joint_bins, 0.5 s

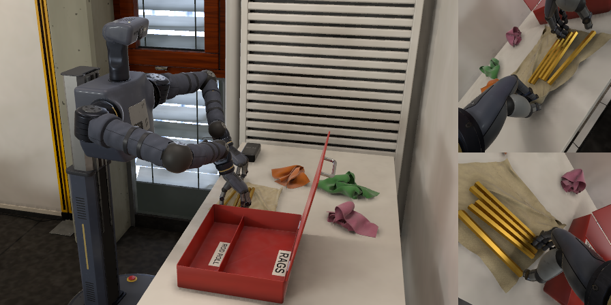R joints 82 12 -105 99 -124 76 -99, 465 27 827, -23 -15 -96, 95 19 -26, 60, tips 15 9 125, 21 84 125, 4 84 125, -12 85 122, -27 87 110. L joints 73 76 -110 132 22 -44 67, 405 248 822, 3 -1 -100, -95 32 -3, 0, tips 15 -40 125, 21 -51 126, 4 -49 125, -13 -47 121, -27 -49 109. Torso joints 679. Base. Camera 1031 -1624 1747, -31 87 -38, 94 33 0

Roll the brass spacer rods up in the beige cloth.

128 127 128 127 128 128 128 159 128 128 128 128 128 128 128 128 128 128 128 128 128 128 128 128 128 128 128 128 128 128 0 128 128 128 128 128 128 128 128 128 128 128 128 128 128 128 128 128 128 128
